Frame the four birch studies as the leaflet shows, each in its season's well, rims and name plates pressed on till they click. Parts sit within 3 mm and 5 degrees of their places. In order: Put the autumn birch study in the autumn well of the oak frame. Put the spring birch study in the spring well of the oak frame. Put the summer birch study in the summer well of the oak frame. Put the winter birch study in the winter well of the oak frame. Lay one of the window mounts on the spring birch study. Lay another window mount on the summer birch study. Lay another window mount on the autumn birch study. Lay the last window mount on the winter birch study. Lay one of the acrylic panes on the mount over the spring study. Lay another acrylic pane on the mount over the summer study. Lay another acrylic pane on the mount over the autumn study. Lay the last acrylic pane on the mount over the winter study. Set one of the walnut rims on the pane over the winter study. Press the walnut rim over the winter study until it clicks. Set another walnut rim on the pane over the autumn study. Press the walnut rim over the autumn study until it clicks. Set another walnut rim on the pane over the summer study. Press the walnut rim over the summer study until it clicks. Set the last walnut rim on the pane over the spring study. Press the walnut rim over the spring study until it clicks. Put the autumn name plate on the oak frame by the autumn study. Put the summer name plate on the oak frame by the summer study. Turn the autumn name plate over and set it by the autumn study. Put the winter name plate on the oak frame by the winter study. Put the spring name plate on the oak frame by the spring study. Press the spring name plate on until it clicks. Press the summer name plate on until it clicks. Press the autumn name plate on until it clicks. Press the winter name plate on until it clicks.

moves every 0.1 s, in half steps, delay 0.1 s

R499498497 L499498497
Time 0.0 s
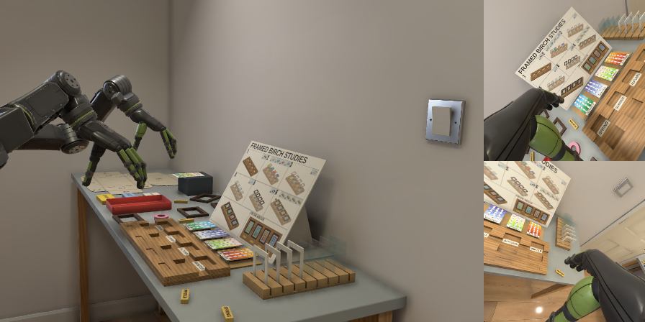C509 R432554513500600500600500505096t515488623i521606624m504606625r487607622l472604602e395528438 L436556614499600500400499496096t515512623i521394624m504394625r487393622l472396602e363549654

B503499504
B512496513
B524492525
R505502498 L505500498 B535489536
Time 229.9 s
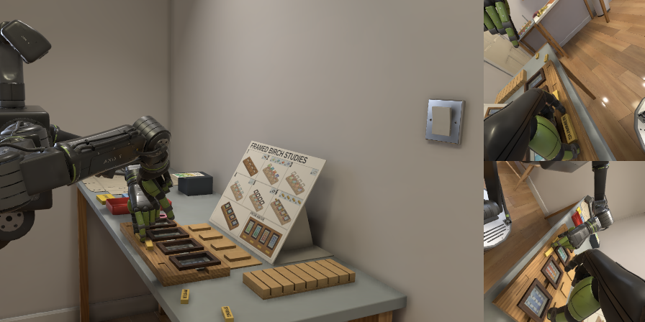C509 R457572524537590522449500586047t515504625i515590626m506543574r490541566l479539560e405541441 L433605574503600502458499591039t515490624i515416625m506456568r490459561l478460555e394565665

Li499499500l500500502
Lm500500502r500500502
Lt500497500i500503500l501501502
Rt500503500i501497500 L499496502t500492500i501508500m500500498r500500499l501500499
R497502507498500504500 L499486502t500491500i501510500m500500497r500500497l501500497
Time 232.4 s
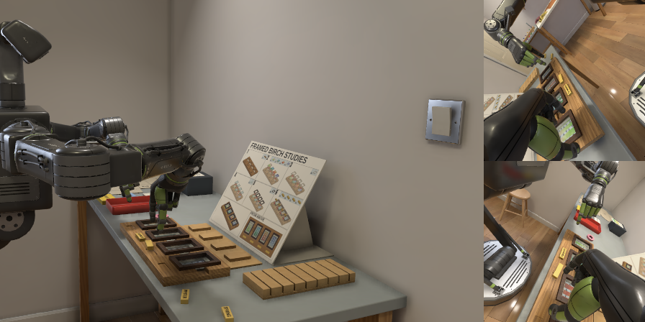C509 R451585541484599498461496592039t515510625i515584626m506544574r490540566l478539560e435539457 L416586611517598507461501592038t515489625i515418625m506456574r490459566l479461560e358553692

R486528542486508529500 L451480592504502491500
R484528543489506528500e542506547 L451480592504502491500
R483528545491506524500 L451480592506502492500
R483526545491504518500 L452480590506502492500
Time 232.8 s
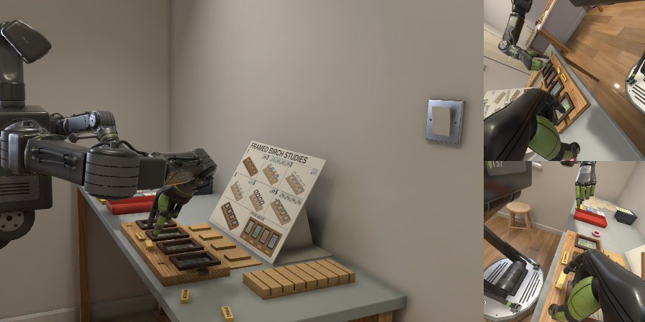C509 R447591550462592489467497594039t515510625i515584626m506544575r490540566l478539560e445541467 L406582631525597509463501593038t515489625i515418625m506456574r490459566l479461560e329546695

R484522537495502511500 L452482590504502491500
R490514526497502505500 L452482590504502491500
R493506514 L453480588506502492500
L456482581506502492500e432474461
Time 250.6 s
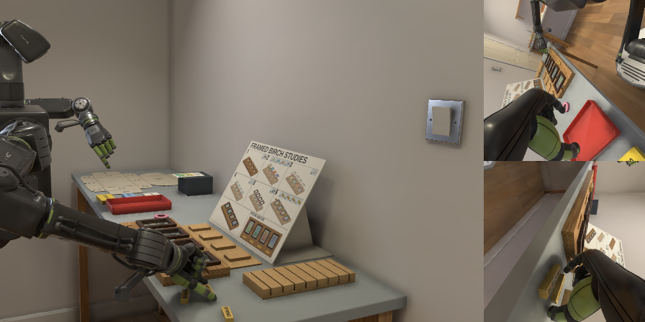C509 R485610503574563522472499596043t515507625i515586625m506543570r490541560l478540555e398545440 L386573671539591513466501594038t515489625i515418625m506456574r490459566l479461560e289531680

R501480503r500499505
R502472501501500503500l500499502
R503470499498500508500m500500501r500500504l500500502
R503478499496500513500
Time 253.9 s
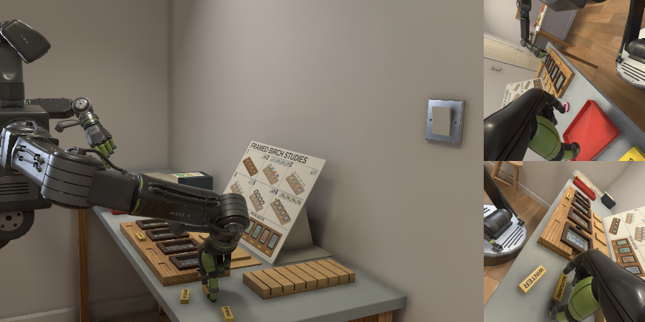C509 R486610503501600502470498596036t515510625i515580626m506543574r490540566l478539560e431542454 L386574671539591513466501594038t515489625i515418625m506456574r490459566l479461560e289531680

Rt500500499i500498500
Rt500503499i500494499m500500499r500500499l500500499
Rt500505499i501490498m500500497r500500497l501500497
Rt500506500i501492499
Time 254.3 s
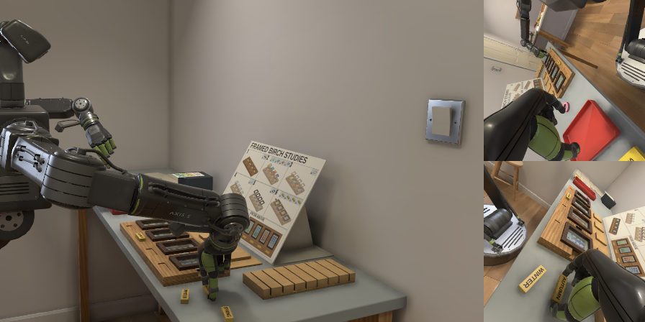C509 R486610503501600502470498596031t515513624i515575625m506543574r490540565l478539559e431542454 L386574671539591513466501594038t515489625i515418625m506456574r490459566l479461560e289531680

Rt500509499i501492499m500500497r500500497l501501497
Rm500500497r500500497l501500498
Ri501492499m500500497l500500498
Rm500500497r500500497l500500498
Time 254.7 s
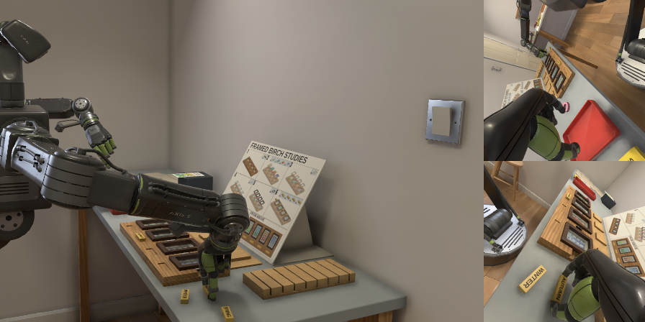C509 R486610503501600502470498596030t515514624i515574625m506544569r490540561l479540556e431542454 L386574671539591513466501594038t515489625i515418625m506456574r490459566l479461560e289531680

R499492502
R499476502t501509500m500500497r500501497l500501498
R497462507
R488456516499498497500m500500497r500501498l500501498
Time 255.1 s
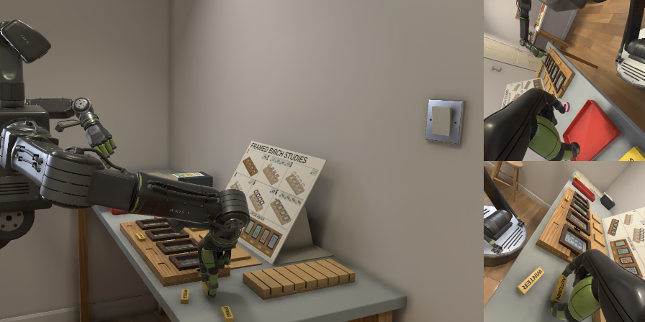C509 R486607503501600502471498596030t515514624i515574625m506544566r490541558l479540553e430542453 L386574671539591513466501594038t515489625i515418625m506456574r490459566l479461560e289531680

R472462535499496497500
R453478560499494497500
R440490578499494497500m500501499r499501499l500501499
R435494584500494496500
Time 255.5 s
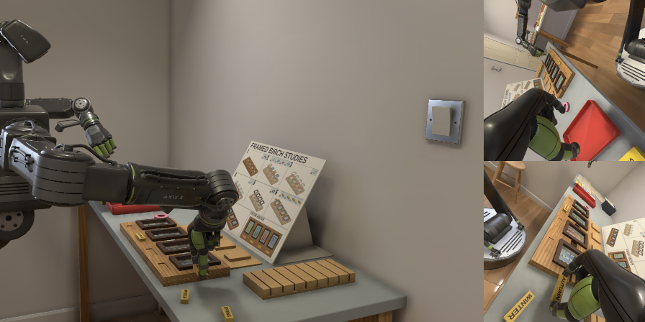C509 R478600513503600501467500594030t515514625i515575625m506544564r490541557l478541552e427541451 L386574671539591513466501594038t515489625i515418625m506456574r490459566l479461560e289531680

R434492586500492496500
R434492586500492496500
R434494586500492496500e520496514 Le501500498
R435494584499492497500
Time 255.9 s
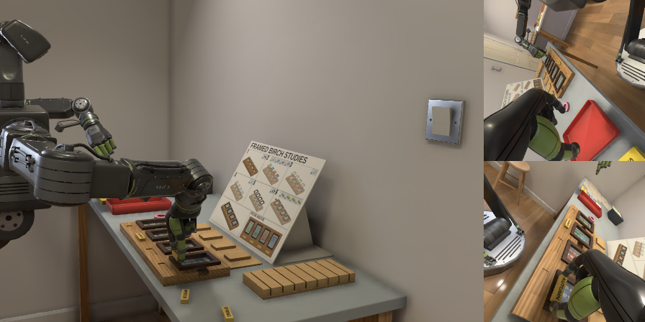C509 R464599532506600501462502592031t515514625i515575625m506545563r490542556l478542551e428541452 L386574671539591513466501594038t515489625i515418625m506456574r490459566l479461560e289531680

R441494576501494498500
R447500563501494498500
R459508544501496498500
R468516525501498498500
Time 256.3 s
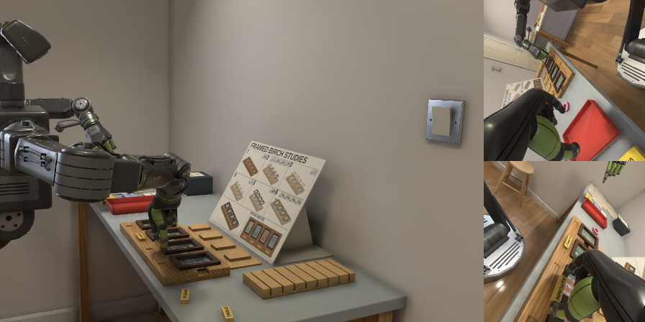C509 R452599547509600500457503590031t515514625i515575625m506545563r490542556l478542551e434540457 L386574671539591513466501594038t515489625i515418625m506456574r490459566l479461560e289531680

R480516510
R492508503
hold
hold
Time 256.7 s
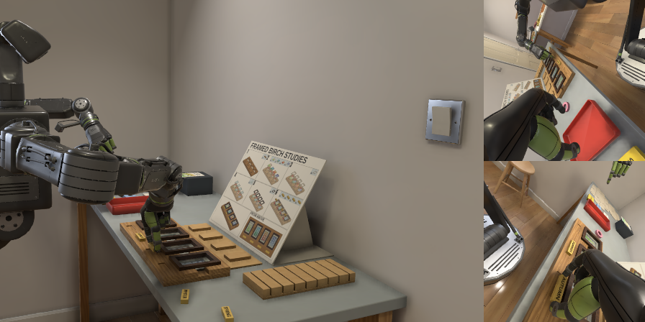C509 R448601549509600501457503590031t515514625i515575625m506545563r490542556l478542551e436541458 L386574671539591513466501594038t515489625i515418625m506456574r490459566l479461560e289531680

R501500498
hold
R501500498
R503500499
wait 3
R495506506497500501500
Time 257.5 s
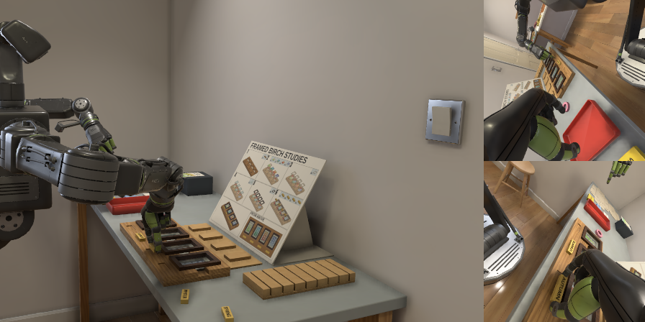C509 R448602549509600501457503590031t515514625i515575625m506545563r490542556l478542551e436541458 L386574671539591513466501594038t515489625i515418625m506456574r490459566l479461560e289531680

R489510513
R490510511
R494506504
R496504500503500504500
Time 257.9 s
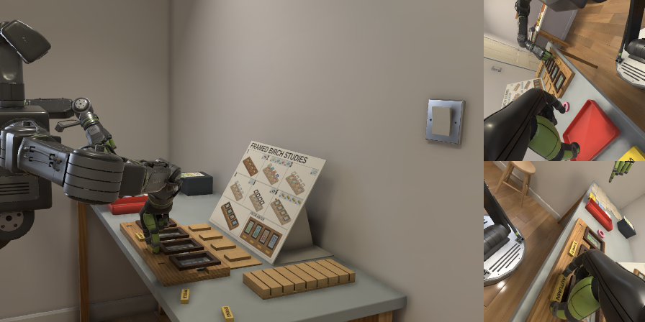C509 R447604551508600500457504590031t515514625i515574625m506545563r490542556l478542551e438542460 L386574671539591513466501594038t515489625i515418625m506456574r490459566l479461560e289531680

R496504498504498506500
hold
R500502500501500503500t501507499i500494499r500501500
Rt500502500i500498500
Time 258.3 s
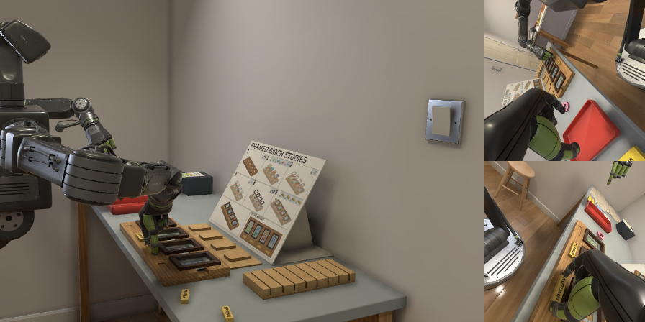C509 R446604551506600502456501590031t515514625i515574625m506545563r490542556l478542551e437542459 L386574671539591513466501594038t515489625i515418625m506456574r490459566l479461560e289531680

R501502498t500499500i500501500r500499500
R501502498t500497500i500504500r500499500
Rt500496500i500506500
hold
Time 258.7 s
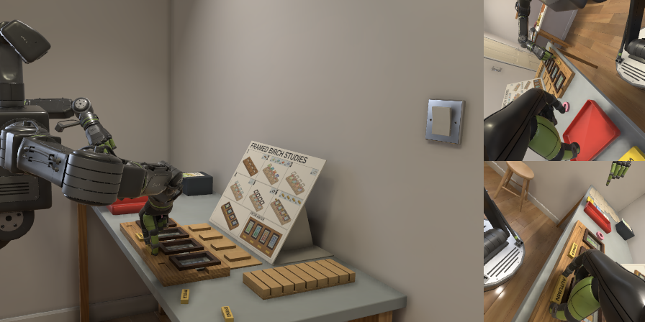C509 R446604551505600502457500590033t515511625i515575625m506545563r490542556l478542551e437542459 L386574671539591513466501594038t515489625i515418625m506456574r490459566l479461560e289531680

Rt500499500
Ri500505501
hold
Ri500505501
Ri500505500
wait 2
R500488500i500504500
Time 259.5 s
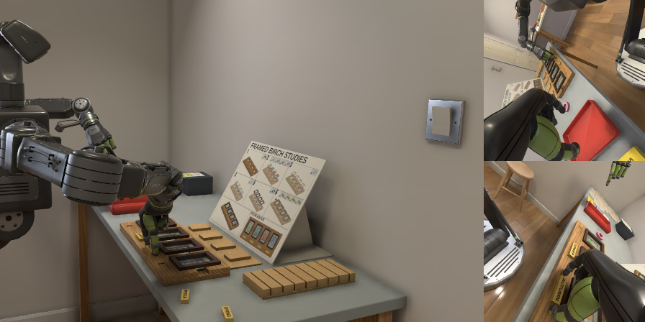C509 R446604551505600502457500590038t515509625i515580625m506545563r490542556l478542551e437542459 L386574671539591513466501594038t515489625i515418625m506456574r490459566l479461560e289531680

R501474498
R503456493t500501500m500499504r500499502l500499501
R509450482500504500500t500498500i500503500m500499507r500499506l501498505
R523462458500512500500m500499507l500499503
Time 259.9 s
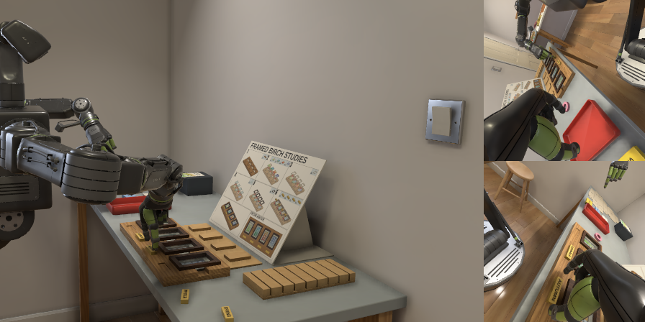C509 R446599551505600502457501590040t515509625i515583625m506544564r490541557l478542551e436541458 L386574671539591513466501594038t515489625i515418625m506456574r490459566l479461560e289531680

R535480432501516503500m500500506l501499505
R543494416501520503500m500500504r500500502l501499504
R545500411501520503500m500500503r500500502
R545500411501522503500r500500502l500500502
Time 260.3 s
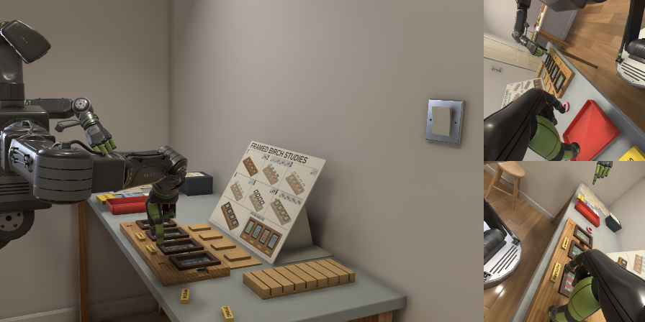C509 R453593538505600502467500594042t515507625i515586625m506543572r490541562l479540557e425540450 L386574671539591513466501594038t515489625i515418625m506456574r490459566l479461560e289531680

R545500411500522504500r500500502l500500501
R547500412499520502500r500500502
R546502413499520502500e465506485 Le502500501
R543510416499518502500
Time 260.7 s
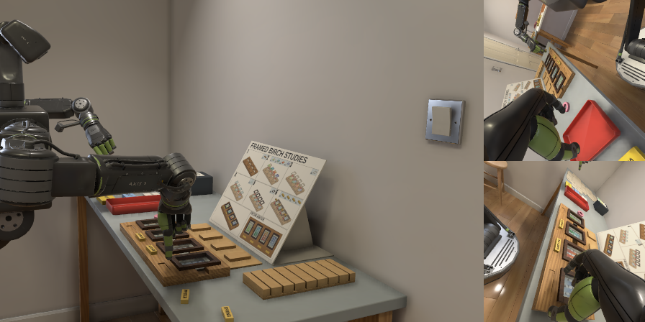C509 R463593518503600503483498598043t515507625i515586625m506543574r490541565l479539559e414539444 L386574671539591513466501594038t515489625i515418625m506456574r490459566l479461560e289531680

R540520426499514502500
R534528439499510502500
R526532450499506502500
R518530467
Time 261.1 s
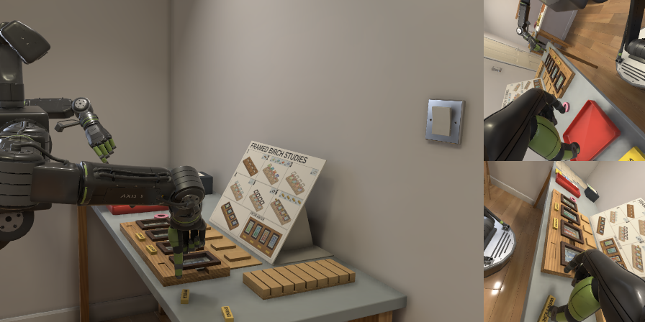C509 R471597501501600503494497600043t515507625i515586625m506543574r490541566l479539559e410540443 L386573671539591513466501594038t515489625i515418625m506456574r490459566l479461560e289531680

R512522479
R507512490
hold
hold
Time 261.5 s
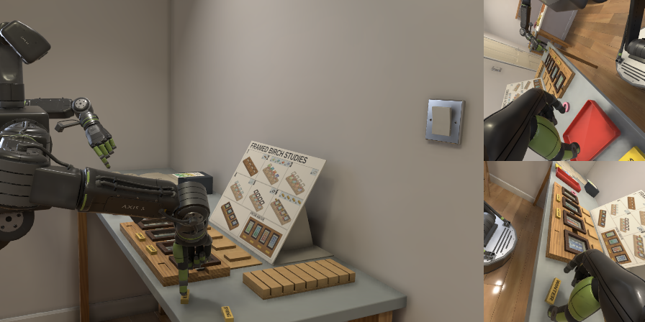C509 R474603496501600502495498600043t515507625i515586625m506543574r490541566l479539559e411540443 L386574671539591513466501594038t515489625i515418625m506456574r490459566l479461560e289531680

R499498502500502500500
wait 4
R501498503
hold
R501498503
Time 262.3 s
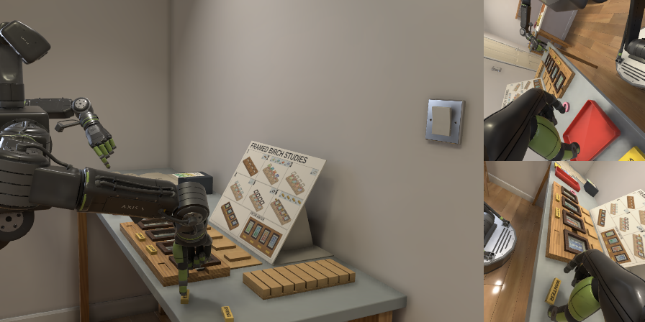C509 R474603496501600502496498600043t515507625i515586625m506543574r490541566l479539559e411540443 L386574671539591513466501594038t515489625i515418625m506456574r490459566l479461560e289531680

R501498503
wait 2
R502514501
R504528500501498498500
R503534499
